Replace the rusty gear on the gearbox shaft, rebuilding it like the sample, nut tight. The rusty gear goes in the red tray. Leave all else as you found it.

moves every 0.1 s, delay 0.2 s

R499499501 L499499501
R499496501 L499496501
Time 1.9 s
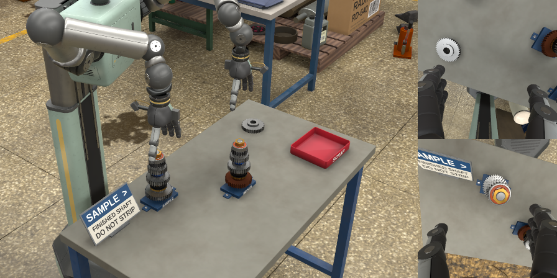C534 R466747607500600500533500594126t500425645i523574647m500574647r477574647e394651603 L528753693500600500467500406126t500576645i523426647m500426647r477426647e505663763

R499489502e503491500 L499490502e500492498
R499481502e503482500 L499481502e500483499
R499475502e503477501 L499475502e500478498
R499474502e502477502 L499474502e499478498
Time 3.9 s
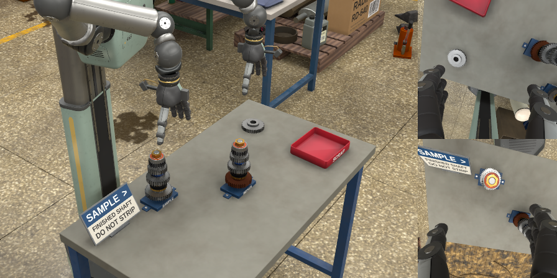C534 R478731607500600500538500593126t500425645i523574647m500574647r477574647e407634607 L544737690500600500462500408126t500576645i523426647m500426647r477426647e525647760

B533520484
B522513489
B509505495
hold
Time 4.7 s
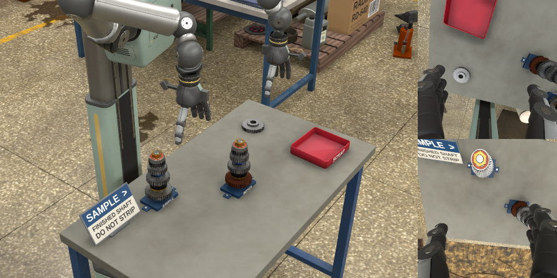C534 R487730607501600500543500591126t500425645i523574647m500574647r477574647e416635610 L557736685501600500457500410126t500576645i523426647m500426647r477426647e543646757

hold
hold
hold
hold
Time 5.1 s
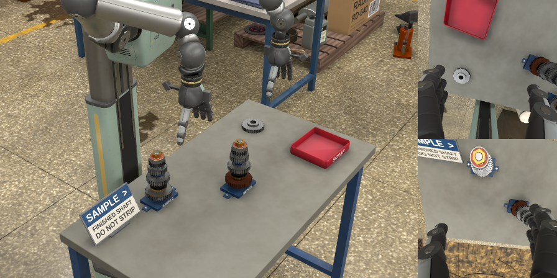C534 R489731607500600500542500591126t500425645i523574647m500574647r477574647e417635610 L559737685500600500457500410126t500576645i523426647m500426647r477426647e543647757

Ri500504498r500504498
Ri500513494r500513494
Ri500518490r500518490
Ri500524485r500524485 L500500502
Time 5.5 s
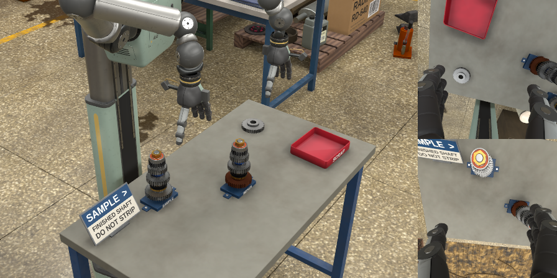C534 R489731607500600500542500591126t500425645i523578645m500574647r477578645e417635610 L559737685500600500457500410126t500576645i523426647m500426647r477426647e543646757

Ri500516489r500516489
Ri500512491r500512491
hold
hold
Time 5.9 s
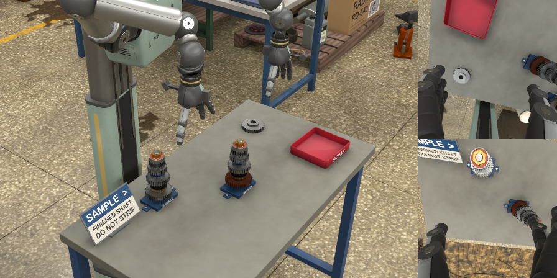C534 R489731607500600500542500591126t500424645i523599632m500574647r477599632e417635610 L559737685500600500457500410126t500576645i523426647m500426647r477426647e543647757

Rt500502500m500499500 L500499504
R500499502500499500500t500505500m500495500 L501499508
Rt500508500m500492500 L502499513
Rt500510500m500490500 L502499518
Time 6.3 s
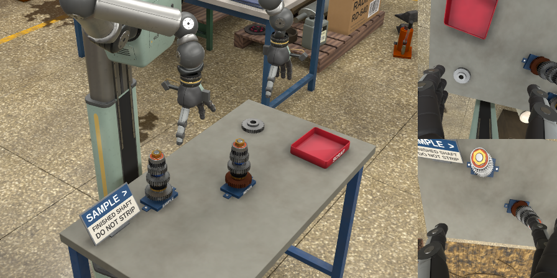C534 R489731607500600500542500591126t500425645i523602629m500573647r477602629e417635610 L559737686500600500457500410126t500576645i523426647m500426647r477426647e543647758

Rt500511500m500490500 L503499524
Rt500509500m500490500 L504499529
Rt500507499m500489499 L505500533
Rt500506499m500489499 L506500536
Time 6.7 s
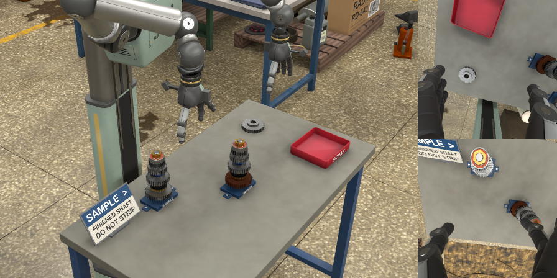C534 R489731607500600500542500591106t500437645i523602629m500561647r477602629e417635610 L560737694500600500457500410126t500576645i523426647m500426647r477426647e545646765

Rt500506500m500489500 L507499539
Rt500507500m500489498 L507499542
R499499501t500508500m500489493 L507499545
Rt500509500m500489489 L508499547
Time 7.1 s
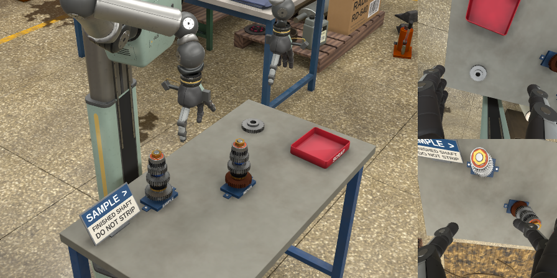C534 R489731607500600500542500591087t500444645i523602629m500548646r477602629e417635610 L563737710500600499457500410126t500576645i523426647m500426647r477426647e548645779

Rt500509498m500490486 L509499547e497500539
Rt500509495m500490490 L508500548e495501539
Rt500509492m500496494 L508499549e494503540
Rt500509490m500497499 L508499547e493505538
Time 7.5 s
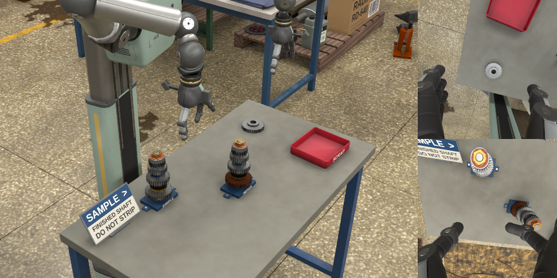C534 R489731607500600500542500591060t500454644i523602629m500532632r477602629e417635610 L567737732500600499457499410126t500576645i523426647m500426647r477426647e547646802

Rt500509488m500498500 L508500548e491506537
Rt500510490 L508500547
Rt500506499i500499501m500495499r500499501 L507499544
Rt500506502i500496504m500485494r500496504 L507499541
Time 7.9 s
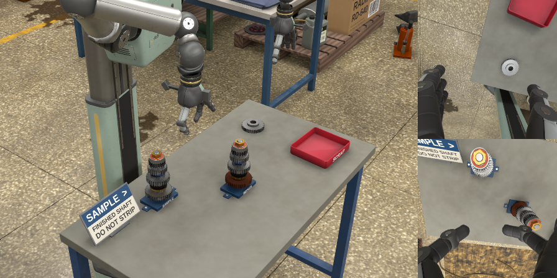C534 R489731607500600500542500591046t500465633i523602629m500529631r477602629e417635610 L570737750500600499457499410126t500576645i523426647m500426647r477426647e543647815

Rt500496502i500501500m500501500r500501500 L507499539
Rt500499497i500501499m500504501r500501499 L506499536
Rt500500497 L505500533
L504499529e491505515
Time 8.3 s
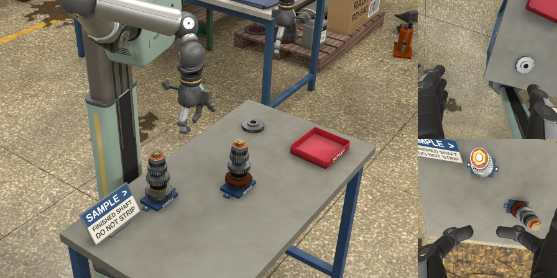C534 R489731607500600500542500591038t500468631i523602630m500524629r477602630e417635610 L574737770500600499457499410126t500576645i523426647m500426647r477426647e537653833

Rt500502499i500503498r500503498 L503499524
L503499519
Ri500502498r500502498 L502499514
L501499509
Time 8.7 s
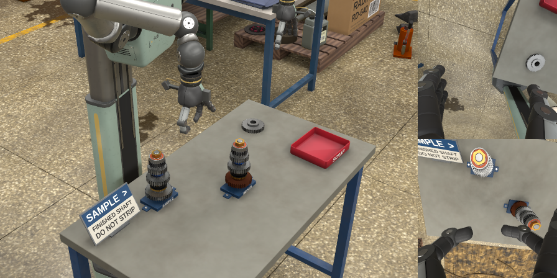C534 R489731607500600500542500591040t500470629i523601630m500528630r477601630e417635610 L576737779500600499457499410126t500576645i523426647m500426647r477426647e534655838

L499500504
hold
hold
hold
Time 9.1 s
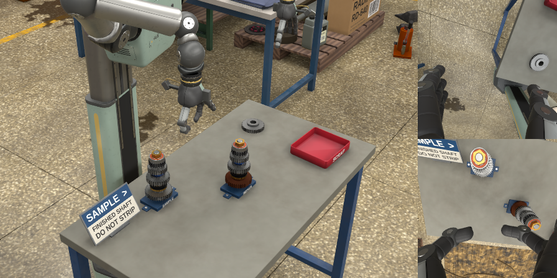C534 R489731607500600500542500591040t500470629i523603629m500528630r477603629e417635610 L576737783500600499457500410126t500576645i523426647m500426647r477426647e532657841

L499499500
hold
R498499501 L498498501
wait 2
L499499500
hold
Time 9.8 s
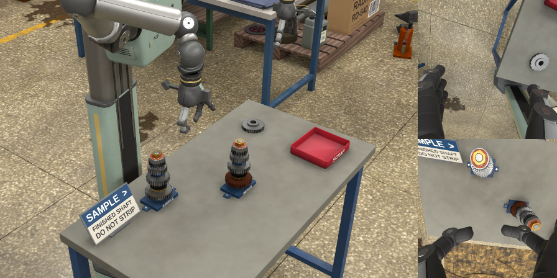C534 R489731607500600500542500591040t500470629i523603629m500528630r477603629e417635610 L576737783500600499457500410126t500576645i523426647m500426647r477426647e532657841

hold
R498499500
R497498499500501499500
R497498498501502499500
R495499497501504499500
R494499495501505498500e493501499
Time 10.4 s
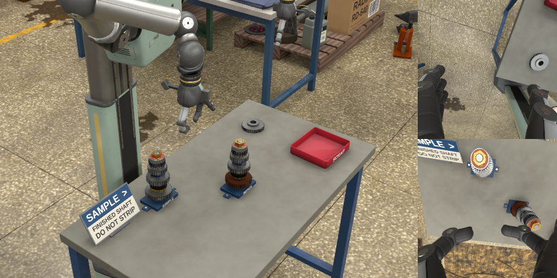C534 R488730607501600500542500591040t500470629i523603629m500528630r477603629e416635610 L576737783500600499457500410126t500576645i523426647m500426647r477426647e532657841

R493498494502505497500e490502500
R492498494503506497500e487504499
R491499494503507497500e486507498
R491500493503508496500e484508497
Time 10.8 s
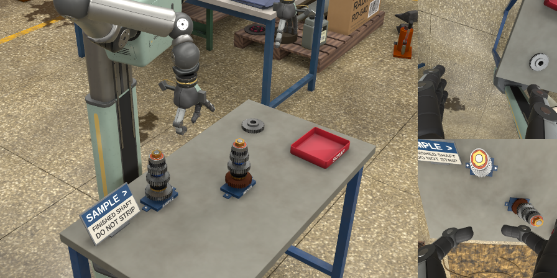C534 R487730605503600502548497588040t500470629i523603629m500528630r477603629e412636610 L576737783500600499457500410126t500576645i523426647m500426647r477426647e532657841

R491501493504508496500e482510497
R491501494505509495500e481512497
R491502495506510495500e480515497
R492504497507510495500e480517496
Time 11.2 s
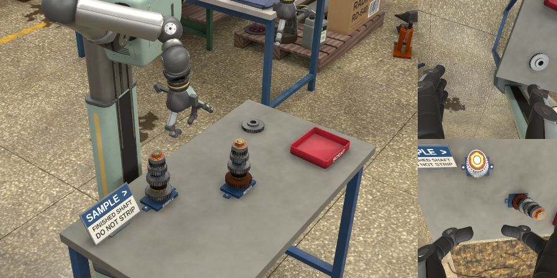C534 R483730602509599507557489581040t500470629i523603629m500528630r477603629e404640609 L576737783500600499457500410126t500576645i523426647m500426647r477426647e532657841

R493506499508509494500e480519496
R495506501508509494500
R497508503509509494500
R499509505510508494500
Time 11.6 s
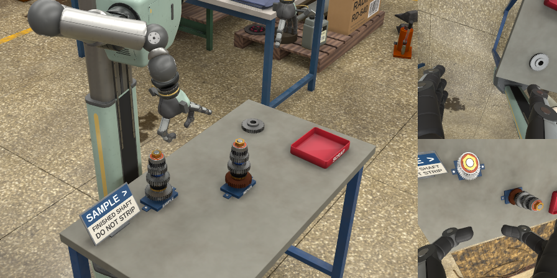C534 R480732600521596517568473569040t500470629i523603629m500528630r477603629e392650607 L576737783500600499457500410126t500576645i523426647m500426647r477426647e532657841

R503510508511507494500
R507511512512507494500e491531493
R510511516512506494500e494533493
R513510519513504495500e498535491
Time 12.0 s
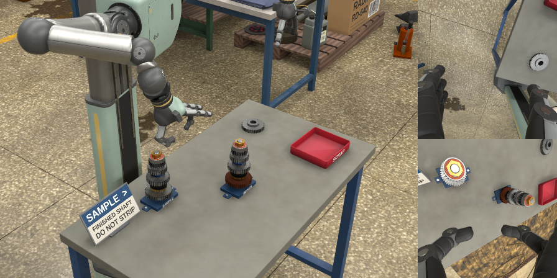C534 R481736602530591527572459557040t500470629i523603629m500528630r477603629e387660605 L576737783500600499457500410126t500576645i523426647m500426647r477426647e532657841

R516510522513503495500e503536491
R518511522513505497500e508535492
R520512523514506500500e514535491
R521512524514507503500
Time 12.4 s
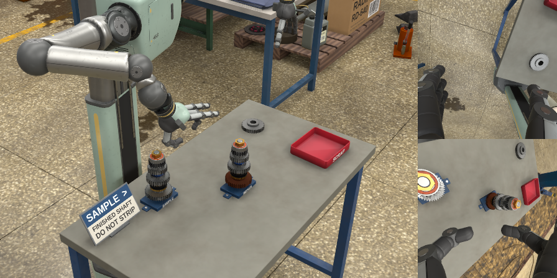C534 R487741610540582541572444542040t500470629i523603629m500528630r477603629e385674601 L576737782500600499457500410126t500576645i523426647m500426647r477426647e533657841

R523512527513506505500
R523510529512504506500e526528491
R524508531511503506500e530520490
R526506534510502507500e535516491
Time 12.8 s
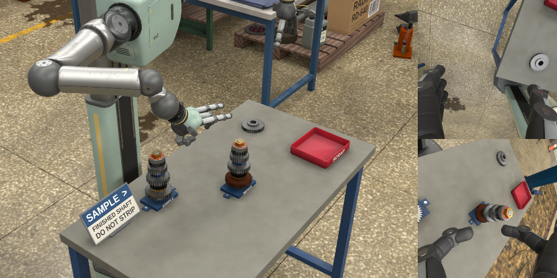C534 R497746621541574554577440523040t500470629i523603629m500528630r477603629e392688597 L576737782500600500457500410126t500576645i523426647m500426647r477426647e532657841

R525505534508501509500e539512492
R522503532505500509500e540508493
R520502531503500510500e540501495
R518502530502500510500e541498496
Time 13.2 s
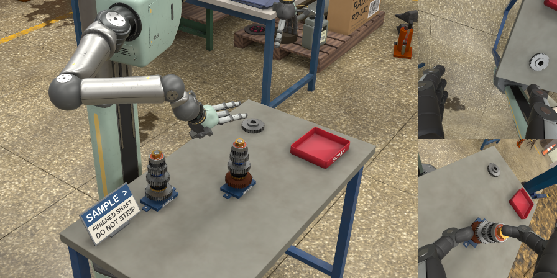C534 R507750635535569563584447512040t500470629i523603629m500528630r477603629e407695594 L576737783500600500457500410126t500576645i523426647m500426647r477426647e532657841

R517501528500500510500e540491498
R514501525497500511500e541487500
R512501519495500511500e540483502
R510501515494500510500e537479504
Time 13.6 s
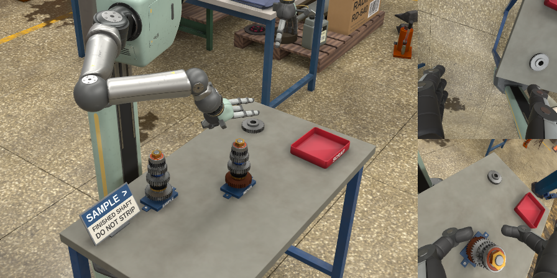C534 R516751648524572565591461511040t500470629i523603629m500528630r477603629e423694593 L576737783500600500457500410126t500576645i523426647m500426647r477426647e532657841

R508500511492501510500e535476504
R507500506490503509500e531474507
R505500502489504508500e528473509
R504499497489504508500e525470510
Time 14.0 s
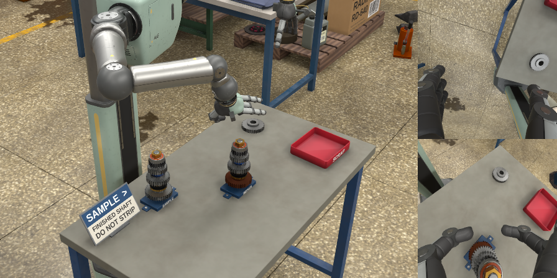C534 R521752655512581558596477513040t500470629i523603629m500528630r477603629e439685594 L576737783500600500457500410126t500576645i523426647m500426647r477426647e532657841

R504497493488504507500e524469512
R504496490487505506500e521470513
R503495487487506505500e517471513
R502494485488506505500e515470514
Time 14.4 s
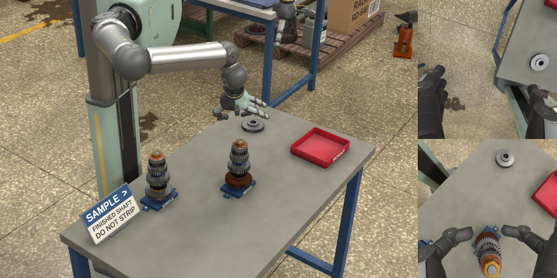C534 R523752653504590543599491510040t500470629i523603629m500528630r477603629e450673598 L576737783500600500457500410126t500576645i523426647m500426647r477426647e532657841

R501493483488506504500e513472514
R501492482488506503500e511475514
R501492483489506502500e509478513
R501491483490506501500e507479513
